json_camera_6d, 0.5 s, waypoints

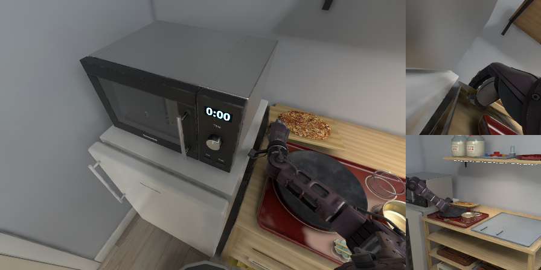R 265 -20 708, 14 -11 98, 27 -95 -15, 13, tips 10 27 102, 17 51 104, 3 55 104, -10 55 101, -23 52 92. Base. Head -10 48. Camera 1381, 0 -66 -75
{"arm": {"position": [0.265, -0.020, 0.708], "rotation": [-0.952, -0.290, 0.099, 0.275, -0.950, -0.147], "gripper": 0.013, "thumb": [0.010, 0.027, 0.102], "index": [0.017, 0.051, 0.104], "middle": [0.003, 0.055, 0.104], "ring": [-0.010, 0.055, 0.101], "little": [-0.023, 0.052, 0.092]}, "base": [0.000, 0.000, 0.000], "head": [-0.175, 0.846]}

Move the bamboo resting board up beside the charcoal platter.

{"arm": {"position": [0.264, 0.007, 0.683], "rotation": [-0.928, -0.326, 0.181, 0.306, -0.943, -0.127], "gripper": 0.000, "thumb": [0.019, 0.055, 0.088], "index": [0.017, 0.028, 0.093], "middle": [0.003, 0.047, 0.101], "ring": [-0.010, 0.048, 0.099], "little": [-0.023, 0.053, 0.092]}, "base": [0.000, 0.000, 0.000], "head": [-0.175, 0.846]}
